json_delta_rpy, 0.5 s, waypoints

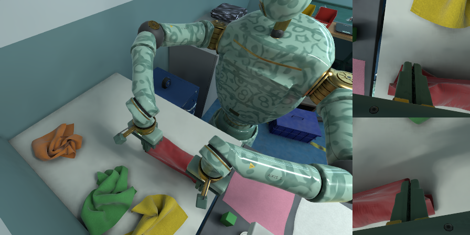R 633 -112 868, 9 1 -100, 17 -99 0, 2. L 596 113 863, 9 0 -100, 16 -99 1, 2. Base. Camera 761 140 1405, -45 -41 -79, -71 71 4

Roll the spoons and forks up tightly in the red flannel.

{"right": {"position": {"x": -34.5, "y": -18.0, "z": 46.3}, "rotation": {"roll": 1.1, "pitch": -7.0, "yaw": -0.2}, "grip": 0.00}, "left": {"position": {"x": -34.7, "y": -0.7, "z": 48.7}, "rotation": {"roll": 1.3, "pitch": -7.6, "yaw": -0.1}, "grip": 0.00}}
